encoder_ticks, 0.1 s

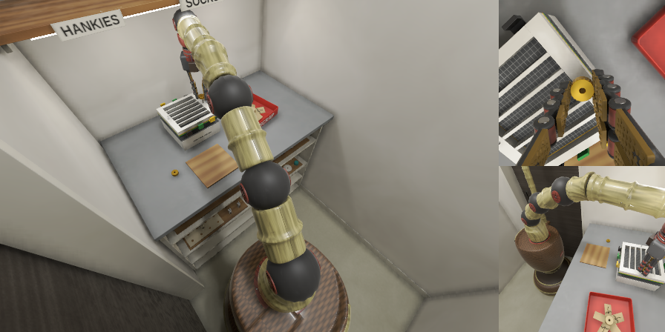R joints 16 49 4 38 0 89 -161, 793 -221 964, 0 0 -100, -58 -82 0, 25. Torso joints 29. Base. Camera 36 141 1513, 45 -39 -80, -65 -76 0
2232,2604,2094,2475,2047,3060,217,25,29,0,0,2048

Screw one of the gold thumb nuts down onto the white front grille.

2233,2601,2097,2479,2047,3056,217,16,29,0,0,2048
